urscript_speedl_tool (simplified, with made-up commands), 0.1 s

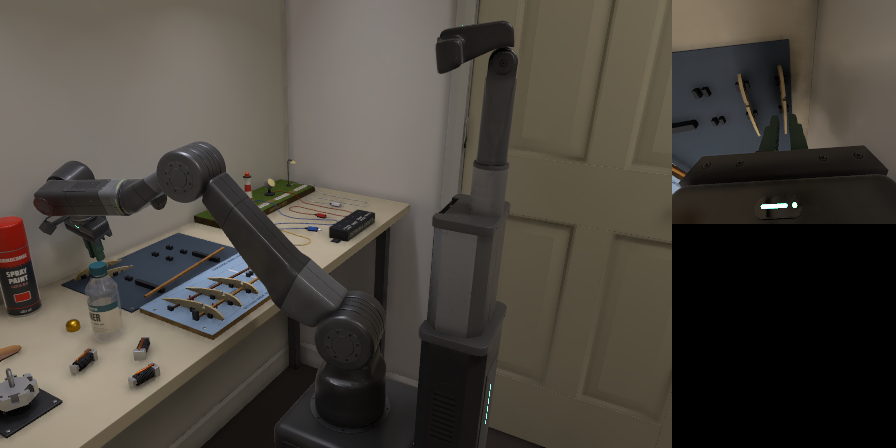R -599 567 1221, -3 95 31, -86 -18 48, 13. Base. Camera 617, 0 37 93, 100 -1 0

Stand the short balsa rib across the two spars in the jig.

speedl(in_tool([0.002, -0.001, 0.040, 0.00, 0.00, 0.00]), a=5)
rq_move(224)
set_base([0.000, 0.000, 0.00])
